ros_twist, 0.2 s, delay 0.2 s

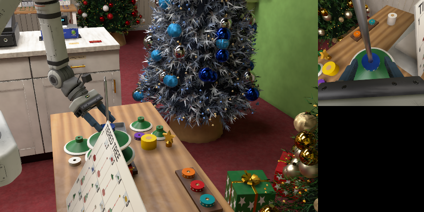R 464 23 913, 40 -66 -64, -86 -51 -1, 64. Camera 83 -911 1429, 49 77 -41, 84 -54 0

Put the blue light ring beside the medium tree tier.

twist: {linear: {x: 0.001, y: -0.004, z: -0.002}, angular: {x: 0.00, y: 0.00, z: 0.00}}
gripper: {position: 0.064}
